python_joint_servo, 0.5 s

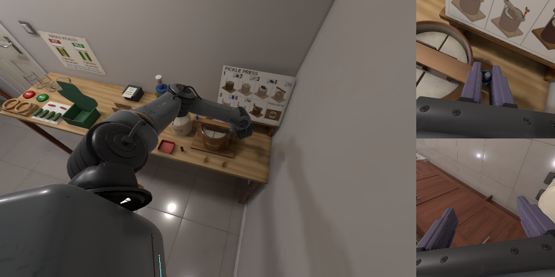R joints 1 34 -69 86 -70 -34 -139, -32 -165 849, -63 10 -77, 76 -8 -64, 94. L joints 42 57 -70 70 -45 -59 -21, 491 612 1015, 19 69 -70, 96 -26 0, 17. Torso joints 763. Base. Head 75 57. Camera 178 67 1803, 14 52 -84, 97 -25 0
right.servo_j([0.012, 0.598, -1.204, 1.497, -1.220, -0.588, -2.434])
right.gripper.move(0.094)
left.servo_j([0.729, 0.994, -1.219, 1.221, -0.787, -1.031, -0.367])
left.gripper.move(0.017)
torso.move(0.763)
base.move(0.000, 0.000, 0.000)
head.move(1.315, 0.998)

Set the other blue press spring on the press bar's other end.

left.servo_j([0.726, 0.990, -1.226, 1.213, -0.774, -1.028, -0.372])
left.gripper.move(0.031)
head.move(1.313, 0.998)
